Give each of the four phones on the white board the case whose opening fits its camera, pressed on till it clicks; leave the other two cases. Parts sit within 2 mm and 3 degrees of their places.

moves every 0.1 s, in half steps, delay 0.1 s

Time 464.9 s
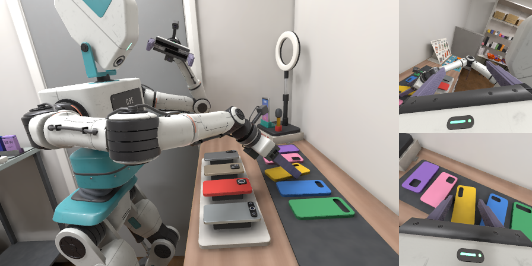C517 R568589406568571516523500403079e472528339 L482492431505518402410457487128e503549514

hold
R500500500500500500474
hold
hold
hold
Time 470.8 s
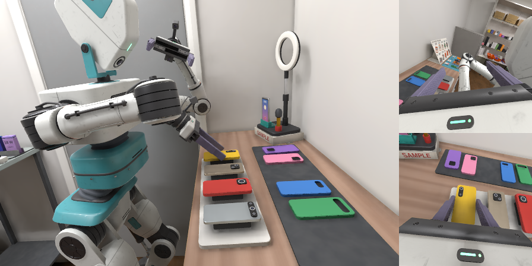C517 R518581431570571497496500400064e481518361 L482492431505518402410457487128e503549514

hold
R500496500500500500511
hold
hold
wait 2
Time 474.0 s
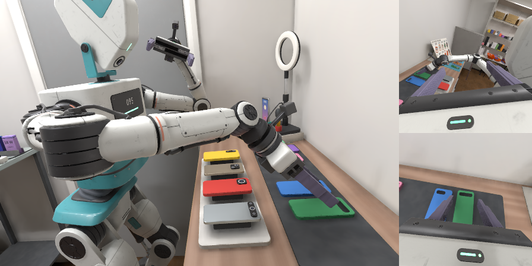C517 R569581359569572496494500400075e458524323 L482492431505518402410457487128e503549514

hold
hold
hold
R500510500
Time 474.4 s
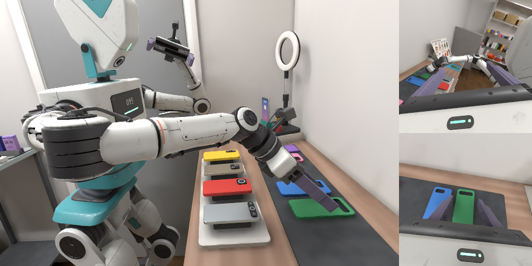C517 R569582359569572496494500400075e458525323 L482492431505518402410457487128e503549514

R500522500
R500528500
R500526500
R500520500
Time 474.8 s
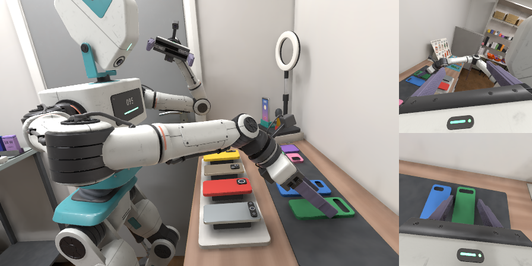C517 R569587359569572496494500400075e459527323 L482492431505518402410457487128e503549514

R500512500
hold
hold
R500500500500500500478
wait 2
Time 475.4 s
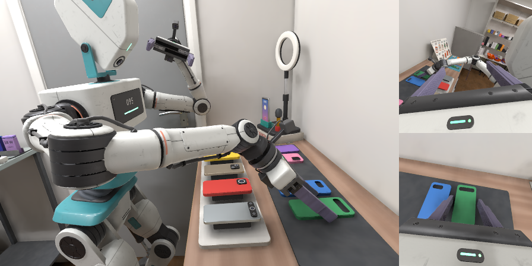C517 R569589359570572496494500400075e459528323 L482492431505518402410457487128e503549514

hold
hold
hold
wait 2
R500486500
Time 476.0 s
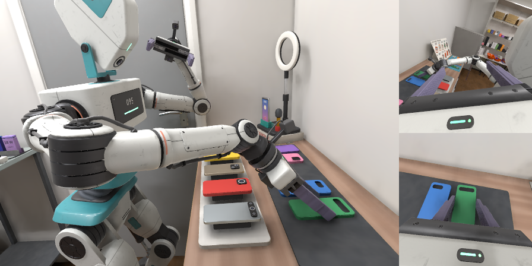C517 R569589359570572496494500400064e459528323 L482492431505518402410457487128e503549514

R498470501
R489448499
R477434498
R449442495e462466473
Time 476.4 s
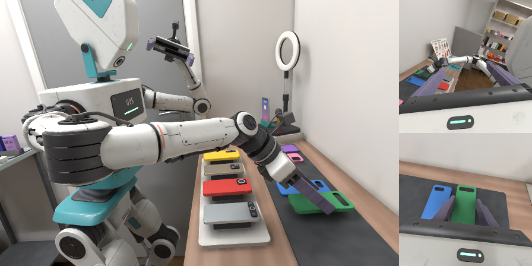C517 R568583359570572496494500400064e458526322 L482492431505518402410457487128e503549514

R423458489
R406474487
R399484487501498502500
R396492488
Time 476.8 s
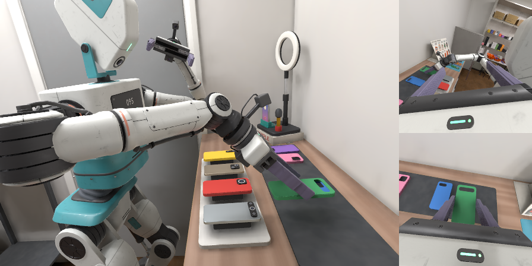C517 R553573357570571496494500400064e446521314 L482492431505518402410457487128e503549514

R396498488
R398504488e413508469
R399508487e410512474
R415514489e423514483
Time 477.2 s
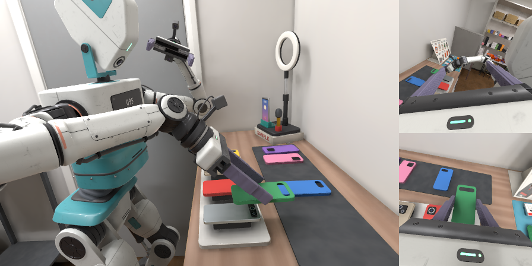C517 R530572354570571497495500400064e427523306 L482492431505518402410457487128e503549514

R436520492500498500500
R462524496
R483524498
R496516501
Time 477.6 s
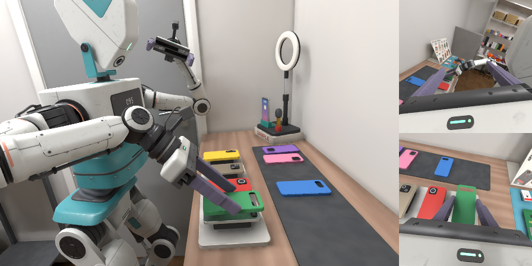C517 R515575352570571497496500400064e413526303 L482492431505518402410457487128e503549514

hold
hold
hold
R499506498
R499510498
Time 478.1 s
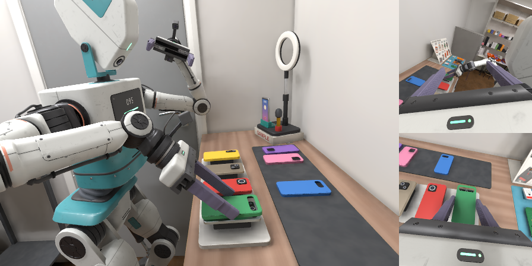C517 R515577353570572497496500400064e413527303 L482492431505518402410457487128e503549514

R500514500
R500514500
R500512500
R500510500
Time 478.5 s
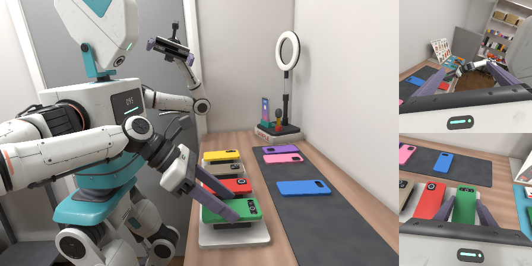C517 R515580352570571497496500400064e413527303 L482492431505518402410457487128e503549514

R500506500
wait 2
R499510498501500502500
R499518498499502504500
R499524498
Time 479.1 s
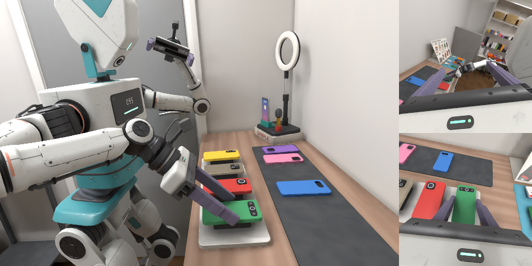C517 R515581352570571498496500400064e413527303 L482492431505518402410457487128e503549514

R499530498502500506500
R499536498
R498542499500500508500
R499548498501500510500
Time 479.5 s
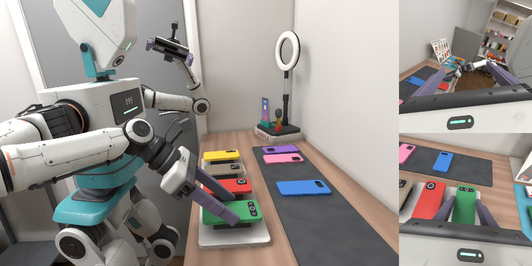C517 R515581352570571497496500400064e413527303 L482492432505518402410458487128e503549514

R499554498
R499554498
hold
hold
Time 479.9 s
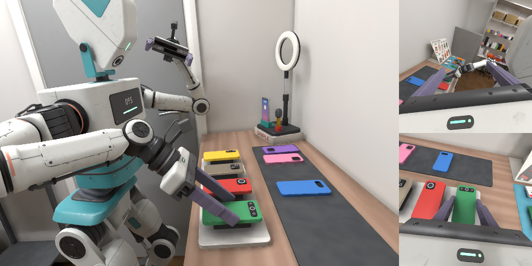C517 R515581352571571497496500400064e413528303 L481492432505518402410458487128e502549514

R499544498
R499534498501500510500
R499524498500500508500
R499516498502500506500
R500506500501500504500
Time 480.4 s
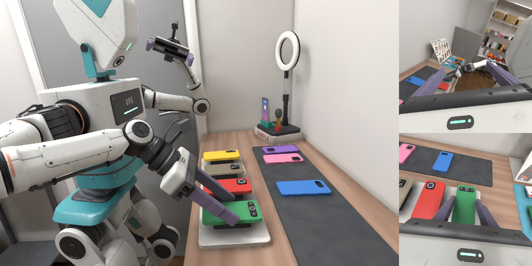C517 R515581352570571497496500400064e413528303 L482492432505518402410458487128e503549514

R500498500
R500496500
R500496500501500502500
hold
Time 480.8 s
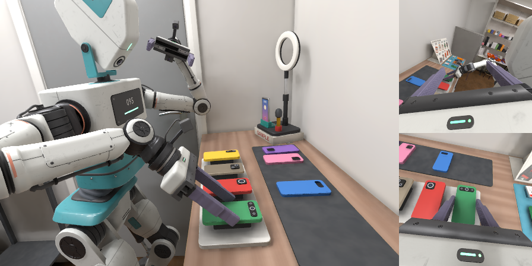C517 R515581352570572497496500400064e413528303 L482492431505518402410457487128e503549514

hold
R499496498500500500523
hold
hold
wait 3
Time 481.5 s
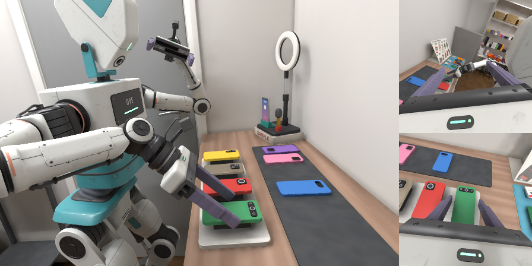C517 R515581352570571497496500400087e413528303 L482492431505518402410457487128e503549514

hold
hold
R501488502 L511506493505498503460
R501472502 L523512484510498506460
R500446500 L542524472518496512460
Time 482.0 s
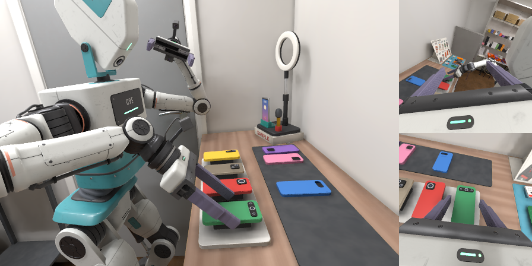C517 R515580352570572497496500400087e413527303 L483493431506520402411457486128e503549514

R499426498 L561536463523492517460
R497420497e499476502 L576546466530488519480
R490426494 L584552472533486522500
R475444484 L587556484535484524500e508470483
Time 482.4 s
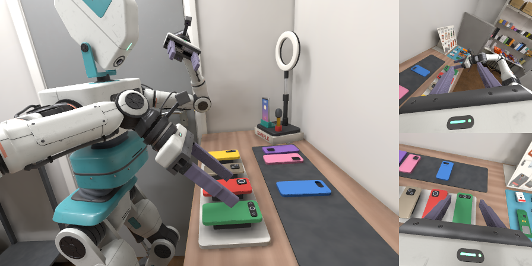C517 R515565352570572497496500400087e412524303 L496500424507537407417450473072e504544512

R459464471 L587560494535482522500e506470490
R449474464 L583562503534480520500e502460516
R447480464 L584564513534480520500e500458525
R460486473 L585566523534478518500e499456521
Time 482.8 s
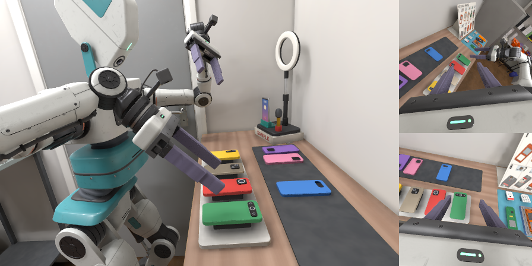C517 R506555346570572497496500400087e402525303 L515513421509561422431447450072e505537511

R477494483 L582566528533478516500e499464513
R490498492e490502503 L579566535531476515500e497464513
L578566537528476513500e498474507
L574566538528476511500e499474498
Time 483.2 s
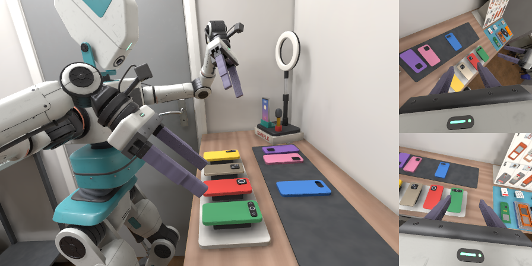C517 R500553342570572497496500400087e394529304 L535530428511582444450455425072e505527515

L572568539529478509500e499470496
L572568539527478507500
L570570539527476507500
L568572538526476506500
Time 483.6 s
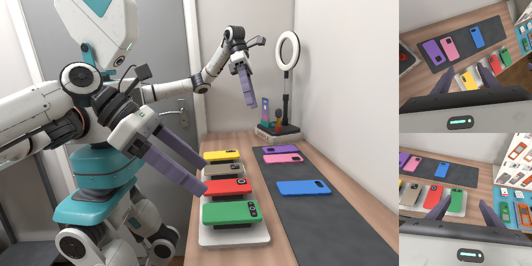C517 R500553342570572497496500400087e394528304 L551545437512593464468469410072e505523511

L567570534524478504500
L564574533524478504500
L563576529523480502500
L559580522521482501500
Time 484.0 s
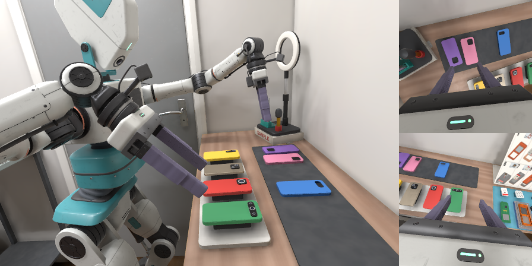C517 R500553342570572497496500400087e394528304 L564559444512598482483484403072e506523504

L554582517518482499500
L540578512514486498500
L528568505510492497500
L515550500504496499500
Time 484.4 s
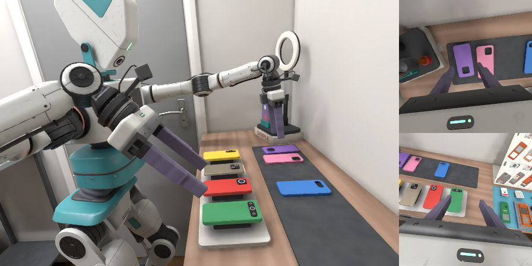C517 R500553342570572497496500400087e394528304 L575576449512599497496498400072e506525492

L506530498502498499500
L502514499
hold
hold
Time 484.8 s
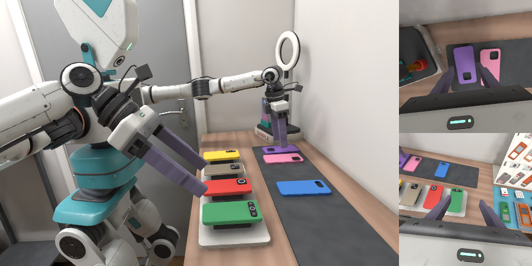C517 R500553342570572497496500400087e394528304 L577584449512599500498500400072e506528488

hold
L500510500
L500522500
L500528500
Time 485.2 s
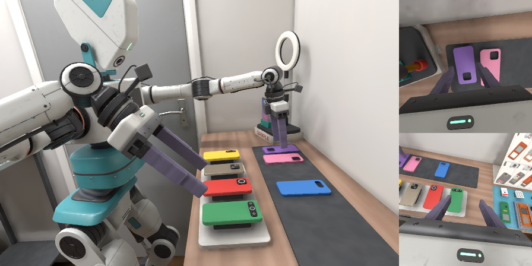C517 R500553342570572497496500400087e394528304 L577585449512599500498500400072e506528489

L502526499
L502520499
L500512500
hold
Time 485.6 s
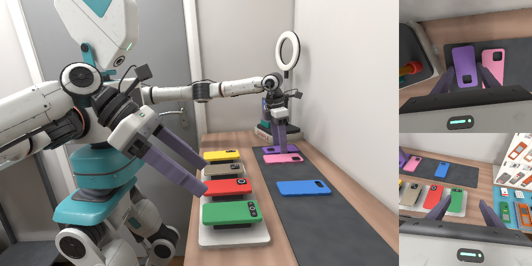C517 R500553342570572497496500400087e394529304 L577590449512599500498500400072e506531489

hold
L500500500
L500500500500500500482
hold
hold
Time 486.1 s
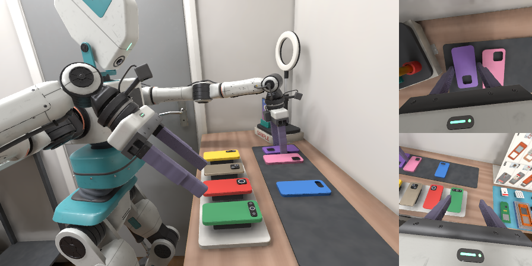C517 R500553342570572497496500400087e394529304 L577591449512599500498500400072e506531489

hold
hold
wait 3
L500486500
L499472498500502500500
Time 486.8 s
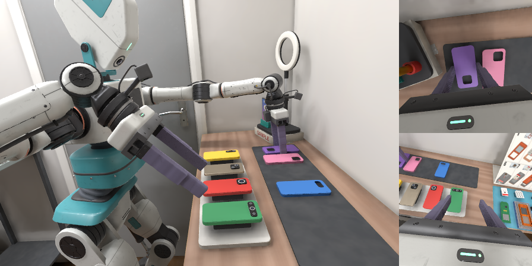C517 R500553342570572497496500400087e394529304 L577591449512599500498500400064e506531489

L493454496500510500500
L485446489502520501500
L472450480505540503500
L457462470505560505500
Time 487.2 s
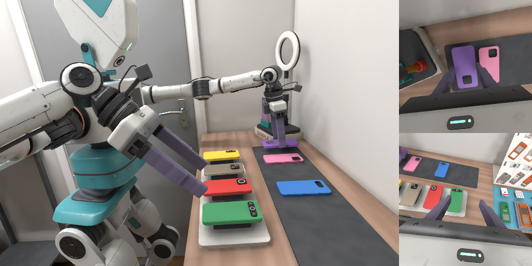C517 R500553342570572497496500400087e394529304 L576582448512599500490501401064e506527490

L452474467508570506500
L449482464506574507500
L447488462506576507500
L447492464506576507500
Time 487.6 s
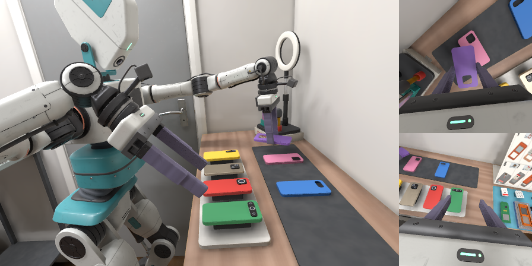C517 R500553342570572497496500400087e394529304 L566576441508600500442505418064e506525491

L447494464504576507500
L447496462502576508500
L447498462502576508500
L449498464502576506500
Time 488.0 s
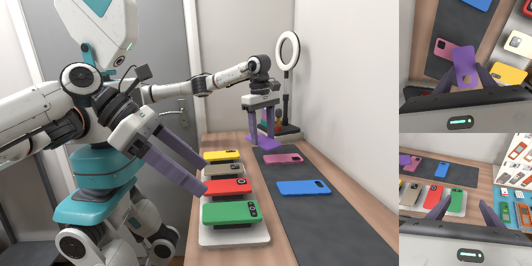C517 R500553342570572497496500400087e394529304 L552574432503600500404503471064e506525489

L449498464502576506500
L449498464502576506500
L447498462500576506500e496490486
L447500462498576507500e496480486
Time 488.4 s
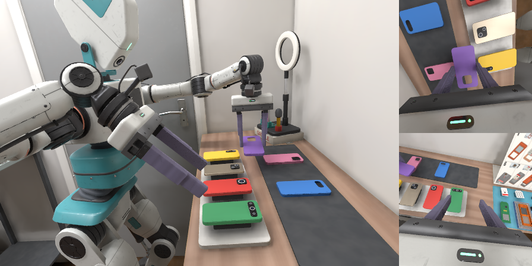C517 R500553342570572497496500400087e394529304 L542574425499600500402499522064e505525487

L449500464496576507500e497486482
L449500464496576507500
L449502464496576507500
L449504464496574507500
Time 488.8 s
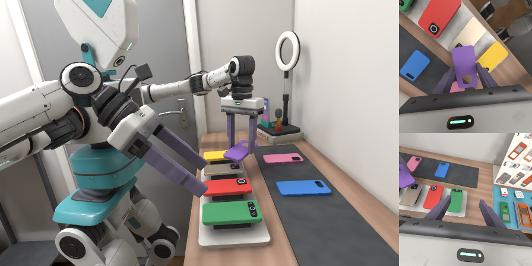C517 R500553342570572497496500400087e394528304 L529574415494600500437496577064e504522482

L447506462493574506500e494494479
L450508466493570506500e494488483
L459510471493558506500e495498483
L472514478495546503500e497510482
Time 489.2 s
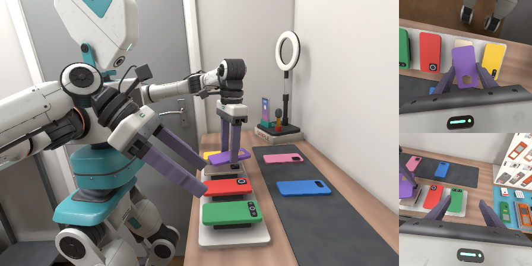C517 R500553342570572497496500400087e394529304 L519575408490599501481497598064e503521478

L482520488497528503500
L493518496498510501500
L498512499500502500500
L500504500500500500500
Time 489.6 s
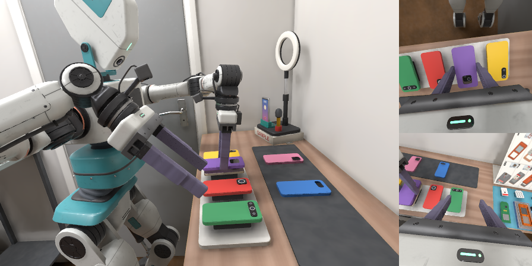C517 R500553342570572497496500400087e394529304 L515579405488599500504500600064e503524476

hold
hold
L502506501
L502512499
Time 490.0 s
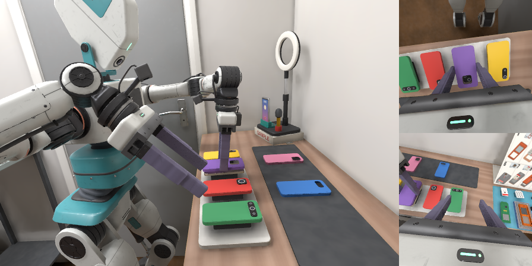C517 R500553342570572497496500400087e394529304 L515579405488599500504500600064e503524476

L502514499
L500514500
L500512500
L500510500
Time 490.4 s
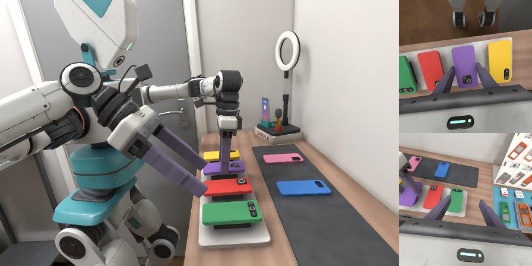C517 R500553342570572497496500400087e394529304 L515583405488599500504500600064e503526477

L500506500
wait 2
L500512500
L500520500
L500528500502500501500
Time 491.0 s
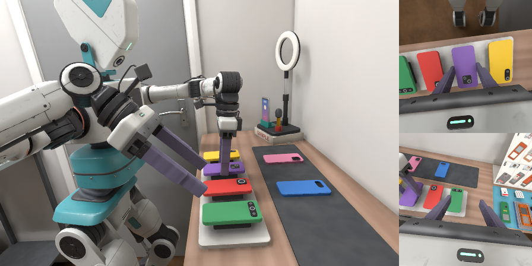C517 R500553343570572497496500400087e394528304 L515583405488599500504500600064e503526477

L500534500
hold
hold
L500540500
L500544500503500503500
